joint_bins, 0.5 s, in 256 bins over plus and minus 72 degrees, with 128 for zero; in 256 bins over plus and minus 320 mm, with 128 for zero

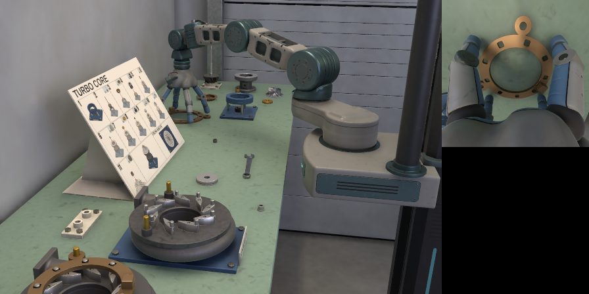R joints 50 -17 69 37 -1 74 26, 625 -419 23, 0 0 -100, 53 -85 0, 160, tips 0 -93 158, 94 0 157, 0 94 157, -94 0 157. Torso joints 573. Base. Camera 160 1299 555, 17 -92 -35, -98 -19 1

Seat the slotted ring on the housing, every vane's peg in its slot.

130 125 131 125 128 128 129 255 128 128 128 128 128 128 128 128 128 128 128 128 128 128 128 128
